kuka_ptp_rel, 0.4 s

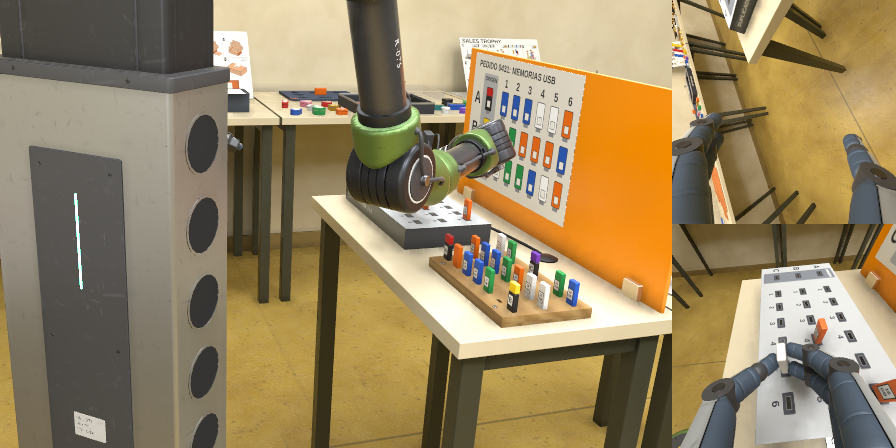R joints 13 11 84 61 -99 26, 615 -163 851, 62 47 -63, 62 -78 2, 5, tips 0 -12 145, 12 9 146, -12 10 146. L joints 0 -9 119 0 -104 0, 510 221 865, 72 0 -69, -69 0 -72, 126, tips 0 75 145, 12 -74 147, -12 -74 147. Torso joints 623. Base. Camera -800 -544 1263, 89 34 -31, 37 -93 5

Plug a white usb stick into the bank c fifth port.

R: PTP_REL {A1 0.26, A2 1.31, A3 -4.17, A4 1.25, A5 0.20, A6 -0.77}
R: GRIP(0.0)
R: SET_thumb({thumb_x 0.0, thumb_y 17.1, thumb_z -10.4})
R: SET_index({index_x 0.0, index_y -12.5, index_z -6.9})
R: SET_middle({middle_x 0.0, middle_y -12.4, middle_z -6.8})
